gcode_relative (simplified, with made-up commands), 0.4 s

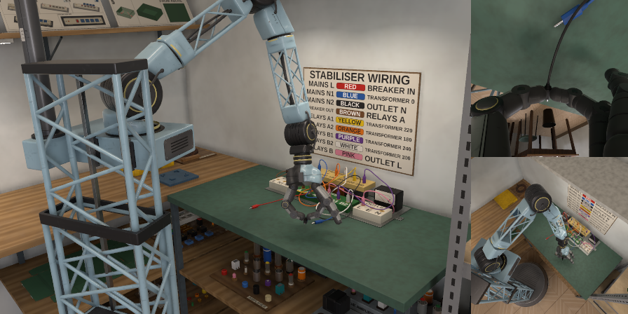R 378 -391 899, -28 -16 -94, 20 -97 11, 3, tips 0 -17 159, 30 96 176, 0 10 161, -30 101 174. Camera -857 -792 1505, 85 45 -29, 45 -89 -5

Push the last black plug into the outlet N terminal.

G91 G1 X-2.6 Y-2.6 Z11.0 A0.0 B0.0 C0.0 S0.0
M100 (index) 0.0 -1.6 -0.2
M100 (ring) 0.0 -2.2 0.4
